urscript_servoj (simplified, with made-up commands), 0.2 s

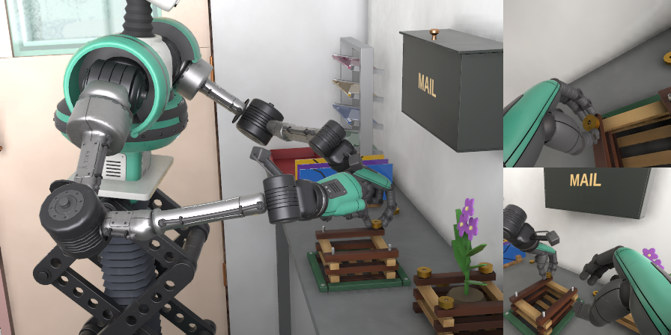R joints -6 54 18 104 118 -59 -30, 454 -298 212, 7 70 -71, 84 34 43, 32, tips 15 23 125, 24 71 126, 6 70 125, -10 40 66, -22 39 59. L joints 59 4 -67 79 11 -94 81, 546 -52 89, 0 1 -100, -94 -35 0, 18, tips 15 -31 124, 24 -64 125, 6 -64 126, -9 -40 63, -21 -39 57. Torso joints 249. Base. Camera 402 -1432 641, -8 95 -29, 100 7 -4
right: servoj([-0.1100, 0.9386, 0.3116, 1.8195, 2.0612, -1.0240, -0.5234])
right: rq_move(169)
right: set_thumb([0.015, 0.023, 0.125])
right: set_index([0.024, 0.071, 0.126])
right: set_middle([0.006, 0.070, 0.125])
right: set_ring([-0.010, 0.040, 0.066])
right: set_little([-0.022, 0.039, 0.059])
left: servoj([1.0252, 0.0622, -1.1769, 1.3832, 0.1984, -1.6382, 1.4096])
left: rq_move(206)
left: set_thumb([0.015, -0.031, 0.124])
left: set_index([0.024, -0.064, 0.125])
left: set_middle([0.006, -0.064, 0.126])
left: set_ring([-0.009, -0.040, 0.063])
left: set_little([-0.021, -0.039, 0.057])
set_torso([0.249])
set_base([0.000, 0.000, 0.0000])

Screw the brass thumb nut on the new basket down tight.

right: servoj([-0.1102, 0.9377, 0.3114, 1.8181, 2.0615, -1.0250, -0.5252])
right: set_ring([-0.010, 0.040, 0.065])
right: set_little([-0.021, 0.039, 0.059])
left: servoj([1.0364, 0.2015, -1.1988, 1.5023, 0.3414, -1.4121, 1.1019])
left: rq_move(246)
left: set_thumb([0.015, -0.037, 0.122])
left: set_index([0.023, -0.060, 0.124])
left: set_middle([0.006, -0.060, 0.124])
left: set_ring([-0.009, -0.040, 0.061])
left: set_little([-0.021, -0.040, 0.055])
set_base([0.000, 0.000, -0.0001])
